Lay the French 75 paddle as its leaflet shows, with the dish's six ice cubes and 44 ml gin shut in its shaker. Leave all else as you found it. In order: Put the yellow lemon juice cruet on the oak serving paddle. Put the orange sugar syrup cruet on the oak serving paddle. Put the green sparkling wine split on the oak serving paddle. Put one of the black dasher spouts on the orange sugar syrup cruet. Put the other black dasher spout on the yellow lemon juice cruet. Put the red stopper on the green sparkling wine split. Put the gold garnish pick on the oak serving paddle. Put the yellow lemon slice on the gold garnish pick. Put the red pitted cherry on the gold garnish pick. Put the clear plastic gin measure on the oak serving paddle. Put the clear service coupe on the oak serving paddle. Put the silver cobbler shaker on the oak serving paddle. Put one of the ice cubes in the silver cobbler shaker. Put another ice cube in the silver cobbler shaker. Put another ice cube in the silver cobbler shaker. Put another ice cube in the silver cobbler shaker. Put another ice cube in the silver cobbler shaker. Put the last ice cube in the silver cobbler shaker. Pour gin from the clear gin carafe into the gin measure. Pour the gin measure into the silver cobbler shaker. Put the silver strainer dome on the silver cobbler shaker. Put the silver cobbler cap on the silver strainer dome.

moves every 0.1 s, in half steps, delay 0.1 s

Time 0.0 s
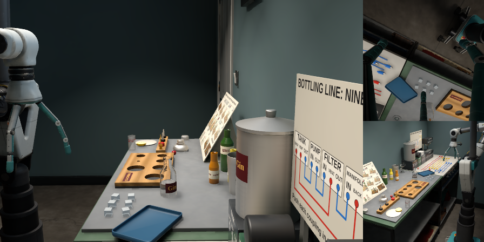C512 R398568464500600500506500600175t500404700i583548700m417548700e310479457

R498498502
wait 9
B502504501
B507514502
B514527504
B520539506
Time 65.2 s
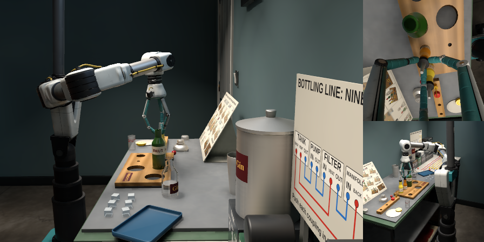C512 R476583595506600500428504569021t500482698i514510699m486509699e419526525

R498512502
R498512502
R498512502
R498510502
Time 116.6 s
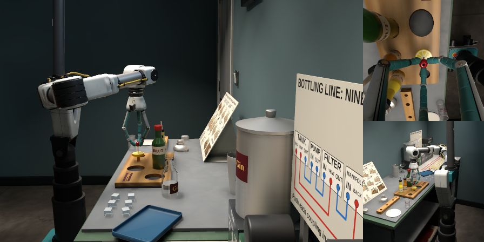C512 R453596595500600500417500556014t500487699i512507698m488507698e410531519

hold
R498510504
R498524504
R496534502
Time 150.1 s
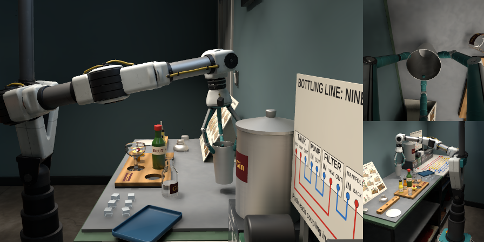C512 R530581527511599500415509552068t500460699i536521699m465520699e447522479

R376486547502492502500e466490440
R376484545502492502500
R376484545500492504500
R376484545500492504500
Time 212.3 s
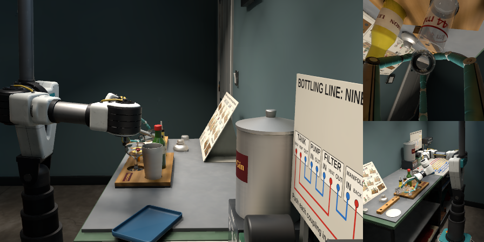C512 R461596632552543574422488562051t500467698i528515698m473515698e455551497

hold
R498496502502500498500
hold
hold
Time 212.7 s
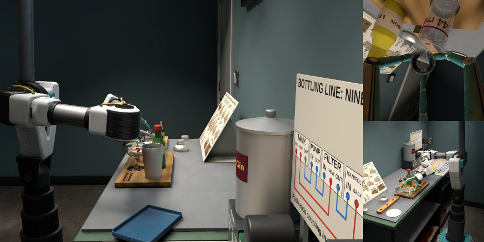C512 R461595632552541575422488561051t500467698i528515698m473515698e455553496

hold
hold
hold
hold
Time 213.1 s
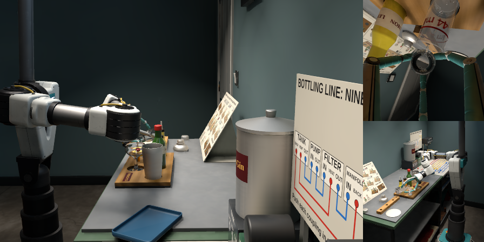C512 R461595632552541575422488561051t500467698i528515698m473515698e455553496

R498500502t501528493m529481489
Rt501528493
Rt501529493
Rt501529492
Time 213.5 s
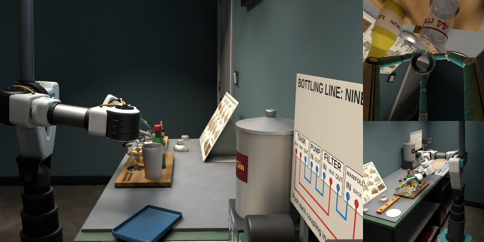C512 R461596632552541575422488561051t500467698i528515698m472515699e455553496

hold
hold
hold
hold
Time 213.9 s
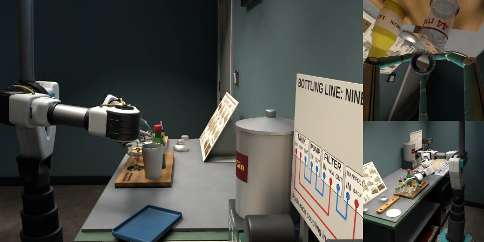C512 R461596632552541575422488561051t500467698i528515698m472515699e455553496

hold
hold
hold
R496494500504500498500e492520488
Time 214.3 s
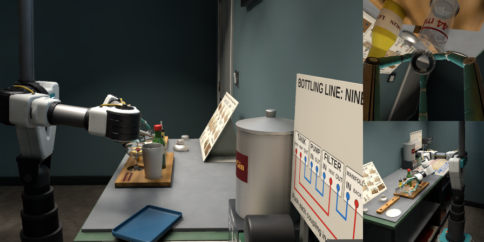C512 R461596632552541575422488561051t500467698i528515698m472515699e455553496

R496492500510500496500e488538480
R496492500e488536482
Re492520490
R496494502502500498500
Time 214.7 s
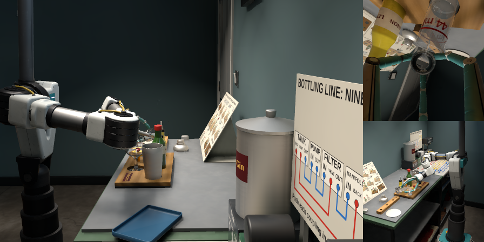C512 R461594632553537576422487561051t500467698i528515698m472515699e454558494

R496498502
Rt501529492i464474484m528481489
hold
hold
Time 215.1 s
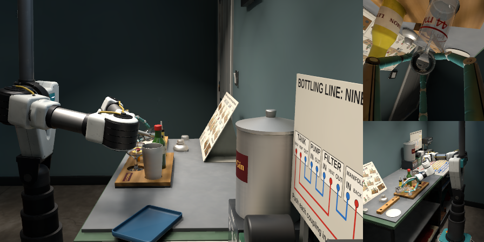C512 R461594632553537576422487561051t500467698i528515698m472515699e453559493

Rt501529492
Rt501529492
Rt501529492
Rt501529492
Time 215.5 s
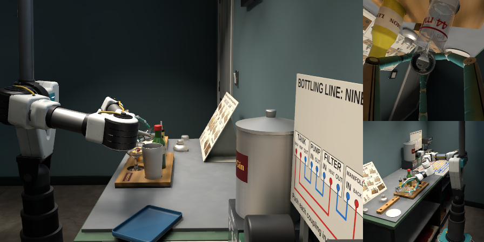C512 R461594632553537576422487561051t500467698i528515698m472515699e453559493

Rt501529492m527481489
Rt501529492
Rt501529492i464473484
Rt501529492
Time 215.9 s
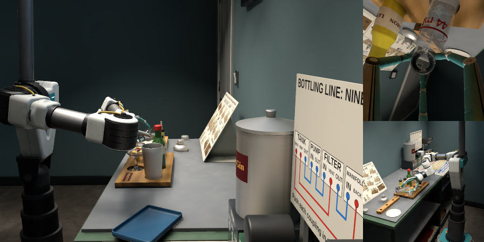C512 R461594632553537576422487561051t500467698i528515698m472514698e453559493

Rt501529492
Rt501529493i465474485
Rt501529493
Rt501529492i464474484
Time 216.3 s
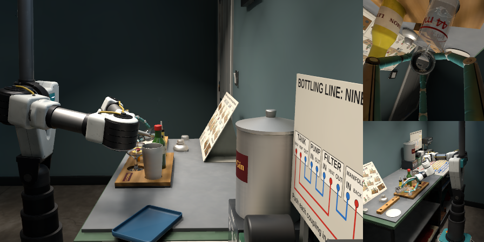C512 R461594632553536576422487561051t500466699i528514698m472514698e453559493

Rt501529492m527482490
Rt501529492
Rt501529492
Rt501530492
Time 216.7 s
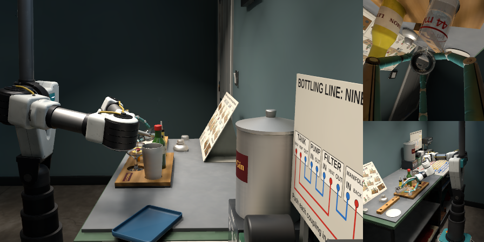C512 R461594632553536576422487561051t500466699i528514698m472514698e453559493

R498500504494500502500t501530492
R500502506484500508500t501529492e506484516
R502504508474500512500t501529492i464474485e510480524
R502506508470500514500t501529492e508490532
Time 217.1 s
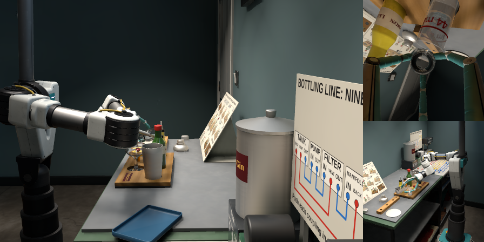C512 R461596632552545573422489562051t500466699i528514698m472514698e454557496

R500504508474500512500t501530492e508494528
R498502506484500508500t501530492m526482490e504500516
Rt501529492
Rt501529492i465474485
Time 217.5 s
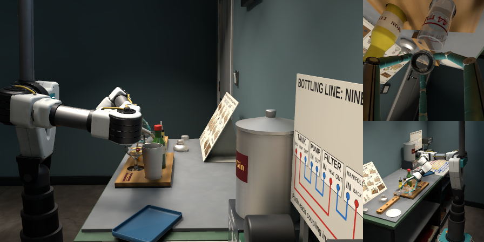C512 R461597633549556567423492563051t500466699i528514698m472514698e456556500

Rt501529492i464474485
Rt501529492
Rt501530492
Rt501529492
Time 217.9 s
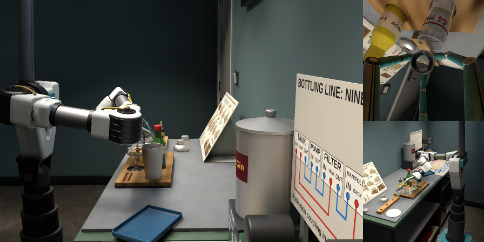C512 R461597633549556567423492563051t500466699i528514698m472514698e456556500

Rt501529492i465474485
Rt501529492
Rt501529492
Rt501529492
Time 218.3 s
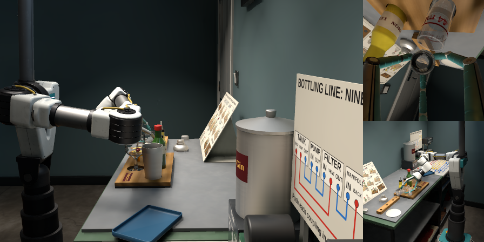C512 R461597633549556567423491563051t500466699i528514698m472514698e456556500

Rt501529492
R496498502504500498500t501529492e494516490
R494498502510500494500t501529492e486550480
R492498500518500490500t501529492e474582470
